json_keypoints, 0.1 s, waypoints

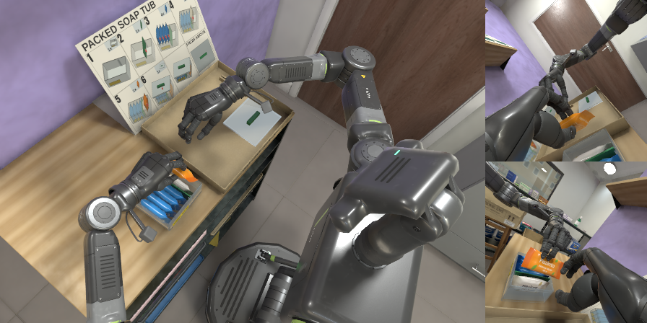R 452 -163 1001, 18 46 -87, 46 74 48, 29, tips 15 25 124, 24 70 125, 6 70 125, -10 40 66, -21 39 59. L 444 -61 985, -17 -60 -78, 11 78 -62, 17, tips 15 -29 124, 23 -61 126, 7 -62 125, -10 -43 56, -22 -41 51. Base. Camera 232 237 1733, 9 -47 -88, -90 -42 13
{"right": {"points": [430.8, -218.0, 1105.7, 440.6, -181.7, 989.1, 463.6, -145.0, 1013.0], "thumb": [15.2, 25.3, 124.2], "index": [23.6, 69.6, 125.1], "middle": [6.2, 69.8, 125.1], "ring": [-9.9, 40.3, 65.6], "little": [-21.2, 39.1, 58.9]}, "left": {"points": [463.9, 11.2, 1079.6, 446.0, -46.2, 974.1, 441.8, -74.9, 996.9], "thumb": [15.4, -29.3, 124.1], "index": [23.4, -60.9, 125.6], "middle": [6.8, -61.5, 125.0], "ring": [-10.0, -42.8, 55.8], "little": [-21.7, -41.5, 50.7]}, "base": [0.0, 0.0, 0.000]}

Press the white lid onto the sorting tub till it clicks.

{"right": {"points": [419.4, -237.6, 1105.0, 430.6, -203.8, 988.8, 454.2, -177.9, 1005.0], "thumb": [15.3, 31.7, 122.7], "index": [23.6, 67.1, 124.7], "middle": [6.2, 68.6, 124.5], "ring": [-9.7, 40.2, 64.5], "little": [-21.0, 39.2, 59.3]}, "left": {"points": [458.9, -13.1, 1087.7, 442.3, -60.2, 978.0, 440.4, -79.3, 988.7], "thumb": [16.8, -46.3, 118.6], "index": [21.9, -51.1, 122.4], "middle": [6.1, -54.5, 121.9], "ring": [-10.3, -42.2, 56.0], "little": [-21.1, -40.7, 51.2]}, "base": [-0.2, 0.3, 0.000]}
